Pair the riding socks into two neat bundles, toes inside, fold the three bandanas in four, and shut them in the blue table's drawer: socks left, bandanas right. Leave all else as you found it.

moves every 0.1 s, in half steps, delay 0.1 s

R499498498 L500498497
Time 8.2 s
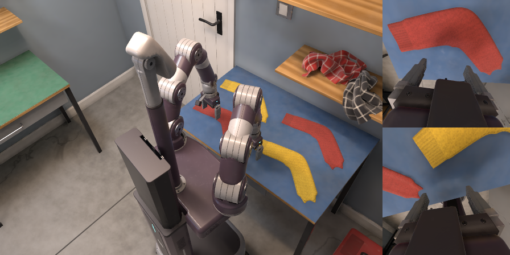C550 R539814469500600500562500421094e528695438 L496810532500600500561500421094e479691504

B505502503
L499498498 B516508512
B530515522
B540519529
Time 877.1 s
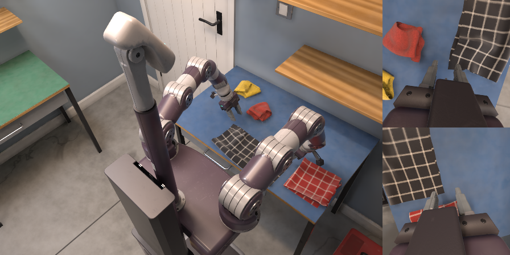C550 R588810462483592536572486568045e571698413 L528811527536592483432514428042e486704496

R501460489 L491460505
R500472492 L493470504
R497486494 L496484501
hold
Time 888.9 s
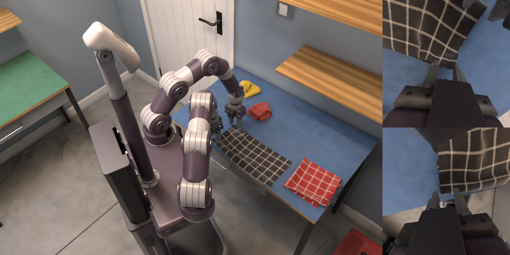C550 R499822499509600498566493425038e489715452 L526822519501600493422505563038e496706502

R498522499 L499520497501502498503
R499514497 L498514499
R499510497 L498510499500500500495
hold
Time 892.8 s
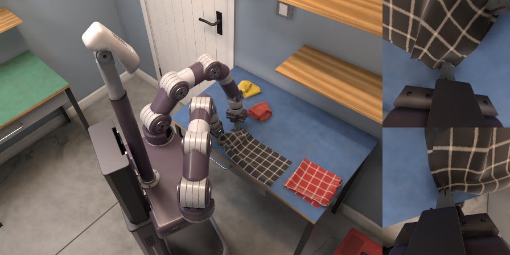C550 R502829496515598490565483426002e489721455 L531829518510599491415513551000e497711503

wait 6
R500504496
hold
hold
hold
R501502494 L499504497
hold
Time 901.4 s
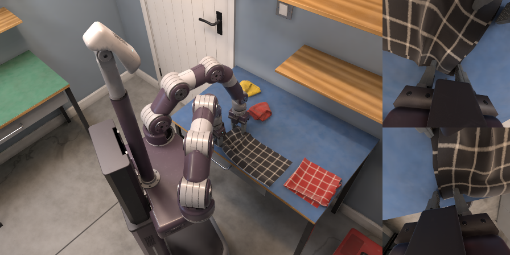C550 R501828497504600502566499425038e492717452 L531828516500600495419503559048e499712499

hold
hold
R499500497
R499502497 L498500499
R499504497 L498504499
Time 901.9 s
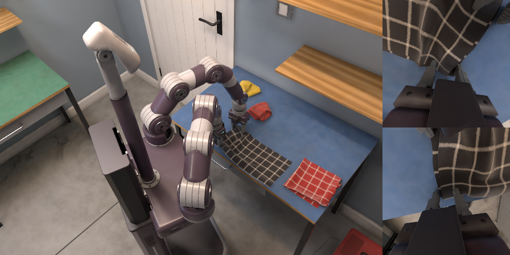C550 R501828497504600502566499425038e492717452 L531828516500600495419503559048e499712499

R498504499 L499506497
R500504500 L499504497
R501506498 L499506497
hold
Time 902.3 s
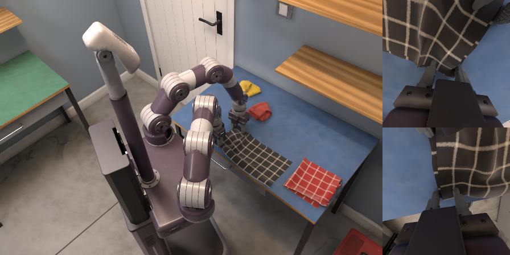C550 R501829497504600502566499425038e492718453 L531829516500600496419502559048e499712499

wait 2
R498504499
hold
L499504497
hold
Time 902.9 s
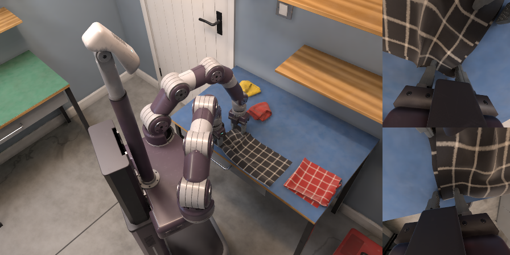C550 R501829497505600502566498425038e492718453 L531829516500600496419502559048e499712499

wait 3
L499504497500500500500
hold
L499504497499502502500
hold
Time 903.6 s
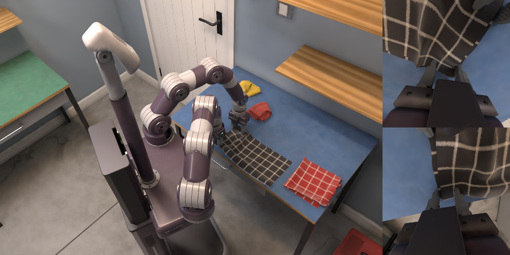C550 R501829497505600502566498425038e492718453 L531829516499600497419501559048e499713499

L499504497500500500500
hold
hold
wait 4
R501504498502500501497 L499504497498500499493
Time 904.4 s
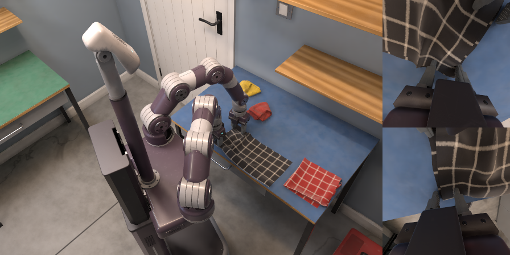C550 R501829497505600502566498425038e492718453 L531829516499600497419501559048e499713499

L500504496
R502504496503500499495 L503506495500500500490
L504504493
R502504496502500501495 L505504494498502499497
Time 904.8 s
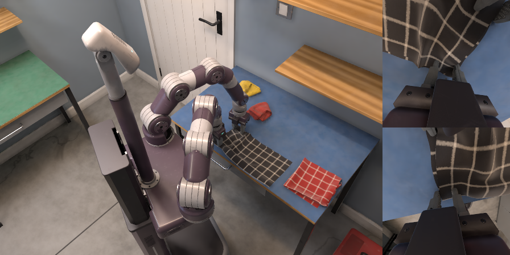C550 R502829497505600502566498425031e492718452 L531829515499600497419501559036e500713498

R503504495 L505504494
R504504493500500500497 L505504494500500500494
L506504492
R504506493500500500496 L506504492498500499496
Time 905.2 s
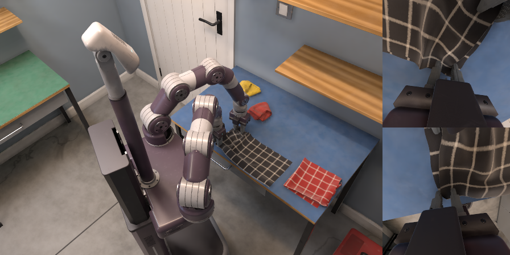C550 R502829497505600503566499425024e493717452 L532829515499600497419501559028e500713498

R505506491 L505504494
R505504491498502499496 L505504494497502501495
R505506491
R504506493500500500496 L505504494500500500495
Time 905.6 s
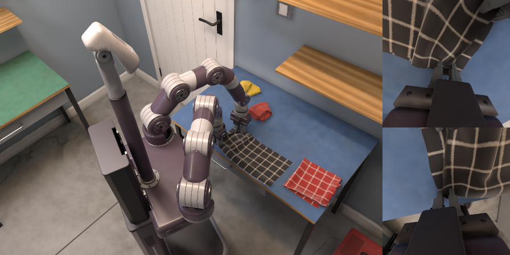C550 R503829496505600502565499424017e493717452 L533829514499600496419501559020e500713498

R505506491 L506504492
R505506491498500499495 L505504494498500499495
R506506489 L505504494
R503506490498500499497 L505504494499500497495
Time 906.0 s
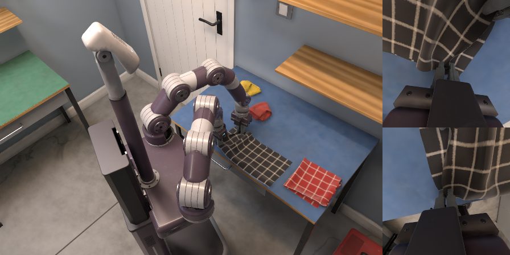C550 R503829496505600502566499425009e493717452 L534829513499600496419502559013e501713497

R503506490 L505504494
R504506488 L504504493500500500497
R505506487496500498500 L506504492498500499500
R504506488
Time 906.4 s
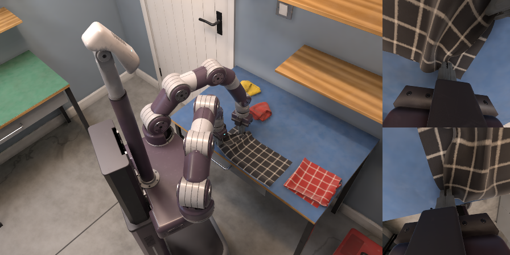C550 R504829495505600502566498425004e493717452 L534829513500600496419502559002e501713497

hold
R502506492
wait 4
R502508492
hold
R502506492
L502506496
hold
L503504495
hold
L502504496
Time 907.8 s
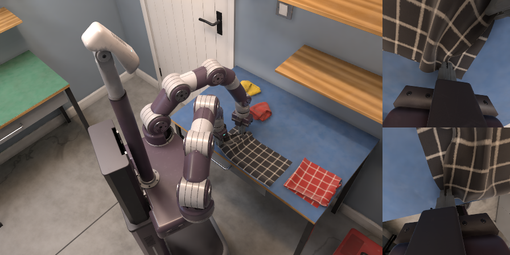C550 R504829495505600502566498425004e494717452 L535829512500600495419503559002e501713497

hold
hold
R502508492
L502506496
R502506492
L502504496
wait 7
R502508492
L501506498
R502506492
L502504496
hold
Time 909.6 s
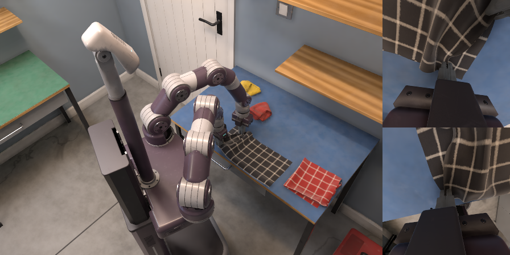C550 R504829495505600502566498425004e494717452 L535829512500600495419503559002e501713497

hold
hold
L501506498
hold
L502504496
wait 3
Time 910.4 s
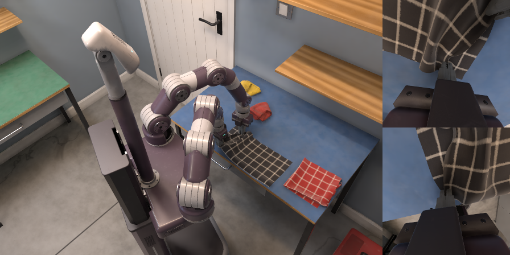C550 R504829495505600502566498425004e494717452 L535829512500600495419503559002e501713497

hold
L501506498
hold
hold
L501504498
R501508494
hold
hold
R502506492
L502506496
hold
L501504498
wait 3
R503494490 L503492495500502500500
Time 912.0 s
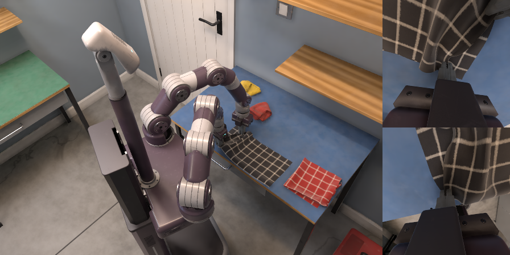C550 R504829495505600502566498425004e494717452 L535829512500600495419503559002e501713497

R506482488 L506478492
R510464485501500498495 L511462488499502497500
R510452480 L511452483
R514452478500498500500 L512452481499502497500
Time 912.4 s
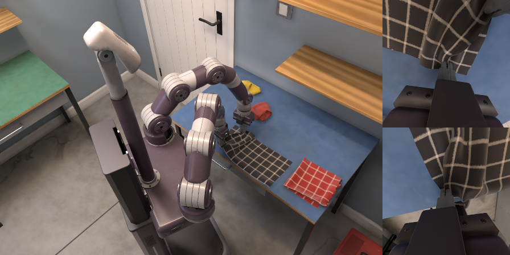C550 R506823492506600502566497425002e494710449 L537822510501600495420504560002e500708494

R516456477 L515456481498502499500
R521460473 L519460476498502499500
R523462469498500499500 L523462474498502499500
R527464466498498499500 L524464472498502499500
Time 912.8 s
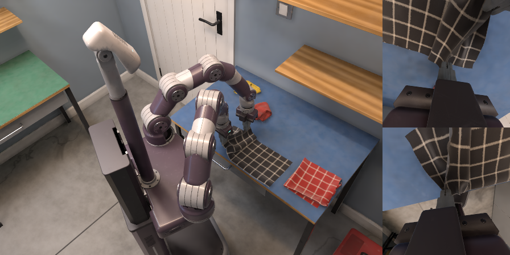C550 R511814487506600502566497425002e497702443 L541813506502600494421506561002e499703491

R527468465 L525468470498502499500
R528472463 L527472469
R528474463 L527474466498502499500
R529476461 L527476465
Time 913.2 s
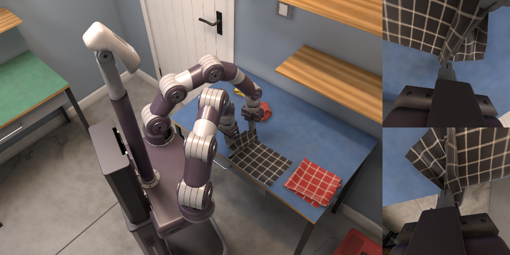C550 R517807479506600502567497426002e500695437 L547807499503600493422507562002e499701486

R532480460 L529480466499502497500
R532484460501498498500 L529486466
R532490460 L529490466498502499500
R533494459498498499500 L530492464
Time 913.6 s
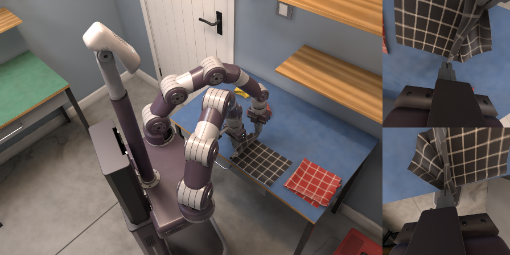C550 R524804471506600502568497426002e503691431 L554804492503600492423508563002e501701482

R533494459 L528496463499502497500
R533494459 L530498464499502497500
R533496459 L529498466498502499500
R533500459 L529498466498502499500
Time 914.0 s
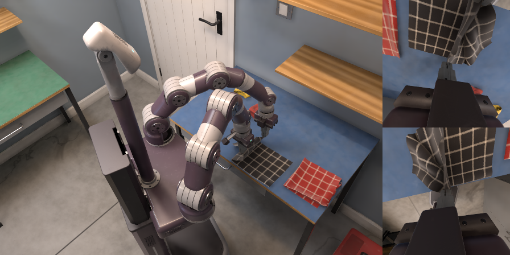C550 R532803462506600502568497427002e508689426 L560803485504600491424508564002e505703478

R533504459 L530502464499502497500
R532508460499498497500 L529508466499502497500
R530512459 L529514466
R529516461 L527518466499502497500
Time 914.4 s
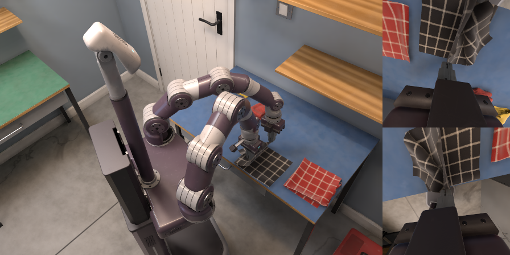C550 R540805453507600502569496428002e513689423 L567805477504599491425509565002e508708474

R529520461 L527520466497502496500
R528522463 L525522470
R527526465500498500500 L525526470499502497500
R526530468 L524530472499502497500
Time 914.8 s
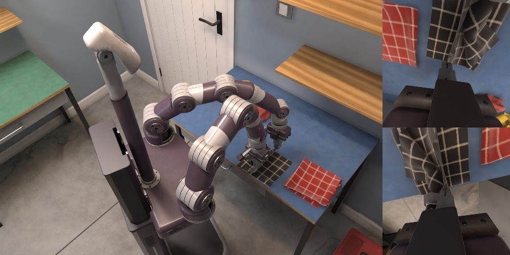C550 R546811446507600502569497428002e519692420 L573810471505599490426511566002e512715471

R525534470 L522534475499502497500
R521538473499498497500 L518538478497502496500
R516540477 L516540481497502496500
R512538481 L512540486
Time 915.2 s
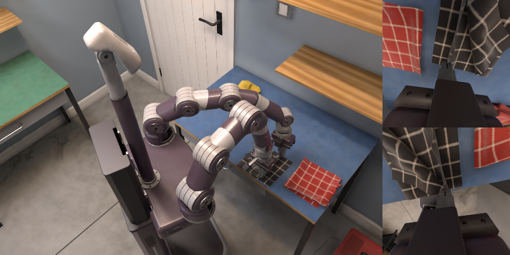C550 R552819440507600502570496429002e525698419 L578819466506599488427513567002e516725469

R509536487 L510536489499502497500
R505530491 L506528492
R501520494 L503520495
R499510497
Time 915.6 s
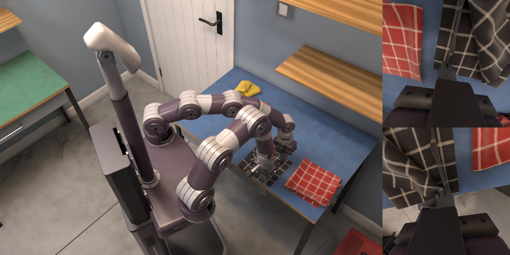C550 R554825438508600502570496429002e529703420 L580825464507599488428514568002e517731468

L497506501
L496504503
hold
L496504503500500500500
R496502498500500500514 L496504503500500500506
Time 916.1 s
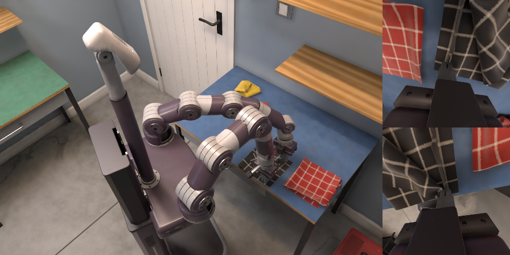C550 R554826437508600502570496429002e529703420 L580826463508599488428514568002e517731468

R496502498500498500506
R500500500498498499504 L498500499500500500512
R505496496 L503494495
R507496490500502500509 L506494489500500500506
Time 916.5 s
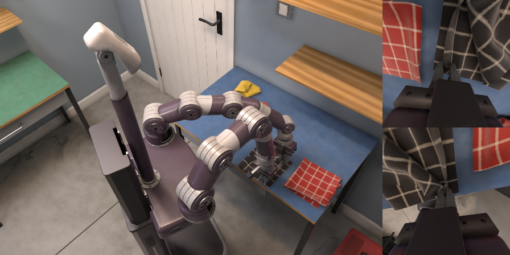C550 R554826437508600502571496429015e529704420 L580826464508599488428514568018e517732468

R515498483 L516498481499500497500
R522498475500500500500 L525496477498500495500
R522494475 L524494476497498492500
R516484481500500500505 L519486481499496488504
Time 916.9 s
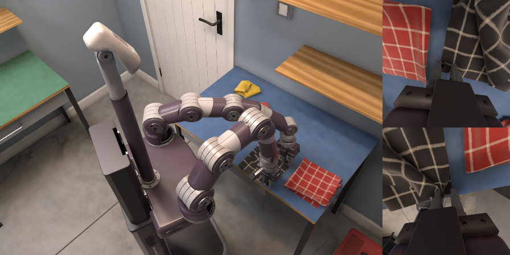C550 R558826433508600502570496429024e532703416 L585826460510599487428516567024e518735466

R508462489 L506464492499494488500
R502442496 L495444504500494491500
R497444501498498499500 L490440511501492494500
R496458503 L489448512500490496503
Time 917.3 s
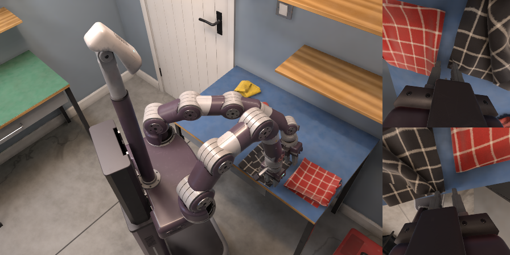C550 R560817431508600502570496429029e529696412 L586817458518598488427522564028e516724465

R498472504499494502500 L488458514501488498500
R498482504499490502505 L487464516502484501500
R497488505499488502500 L485468517501484503500
R495490506500488500500 L481468519502484501500
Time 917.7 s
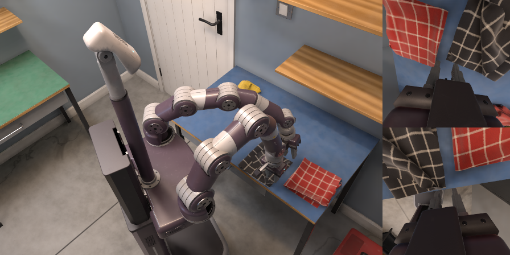C550 R560811432507600502574496433034e527693412 L584809462521597490421523556031e512715466

R493490510500488500497 L480470521504482502500
R492488511499488502500 L479470523504482502505
R494488512501490503500 L478470525502484501500
R493490514502490501500 L476472528502484501500
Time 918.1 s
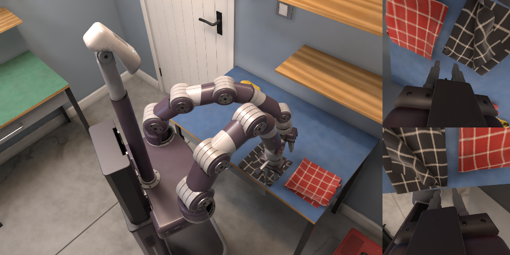C550 R559810433506600502580496440031e526692412 L580803466521598494414521547036e510709467

R493492517500488500500 L474472529502482501500
R491492518500488500500 L473472531504482502500
R489492521499490502504 L473474535504482502500
R489492521499490502500 L470476536502484501500
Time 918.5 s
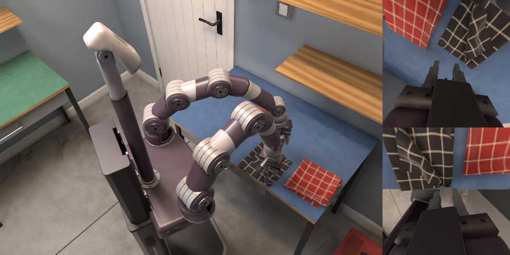C550 R557808437505600503585497447033e524691414 L574797473521598499408520535036e504701470

R490492524500488500497 L467478537501484503500
R487494525502488501500 L466478539503482504500
R487494525501488503500 L464478542504482502500
R488494528499488502500 L464480542502484501504
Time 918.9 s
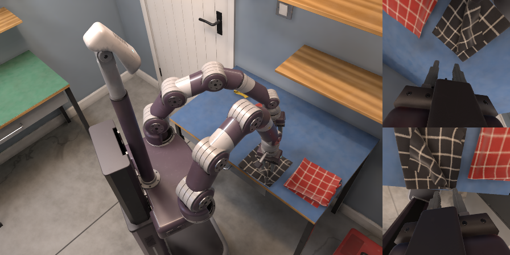C550 R555807443504600503589498455032e523691416 L567792481520598503404519522036e499695473

R486494531500490500500 L463482546502484501500
R485496533502490501500 L460482547504482502500
R485496533502488501505 L459482548504482502500
R485496533500488500500 L458486550504482502500
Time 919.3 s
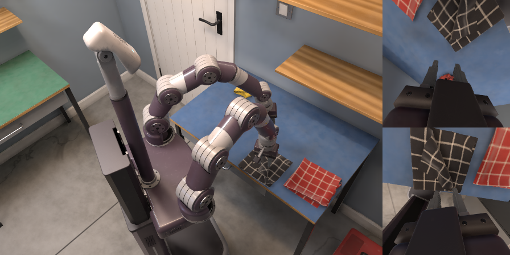C550 R552806450503600503593499462032e521692420 L559788491519598507402519510040e493690477

R484496535499488502497 L454488553504484502500
R483496536501488503497 L453488555502484501500
R484496539502490501500 L453490556502482501500
R482498538500490500500 L452492558504482502500
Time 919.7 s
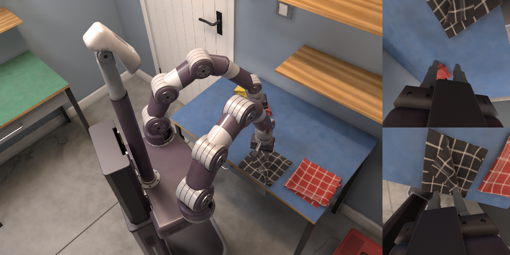C550 R549805458501600503596500471034e519693424 L550786503518598510402518498040e487686481

R483498536500490500500 L453494555504484502500
R485498533502490501500 L458496550504486502500
R489498526502492501500 L469496538502490501500
R492498516 L478498525502492501500
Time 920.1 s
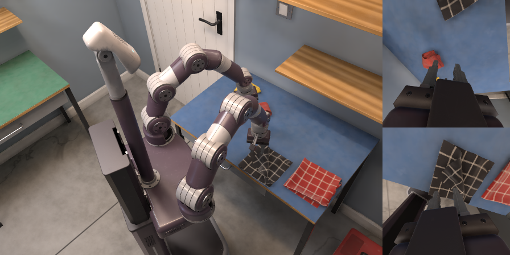C550 R546805465501600503598500478034e517695428 L540785515516598514402518487040e482684485

R495498509500498500500 L487498511
hold
hold
hold
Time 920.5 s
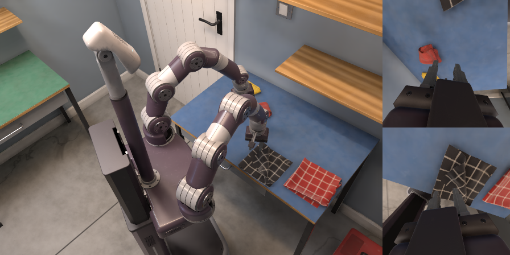C550 R545805467501600503598500480034e517696429 L538785517515598515403517484040e482684485

R498508499500502500500
R496518500500504500500
R495528502499506502500
R496536503499508502500
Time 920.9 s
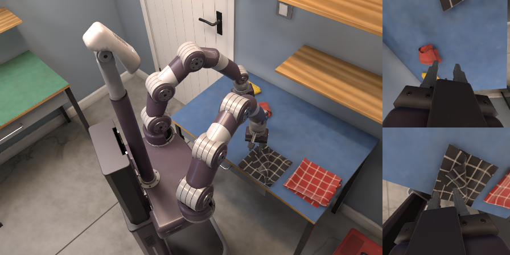C550 R544808468500600502597500477034e518698430 L538785517515598515403517484040e482684485

R496538503498510499500
R497538501498510499500
R497538501500508500500 L498498499
R496538498500506500500
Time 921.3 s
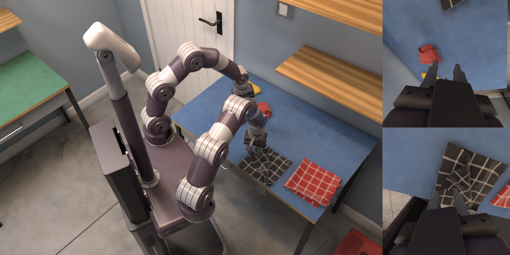C550 R544817468500600501596500471034e520705434 L538785517515598515403517484040e482684485

R498534499
R498530499
R499524497500500500500
R499514497
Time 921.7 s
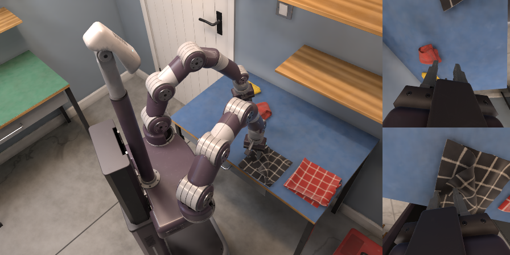C550 R544825468500600500595500469034e521710436 L538785517515598515403517484040e482684485

R498506499
R498500499
hold
hold
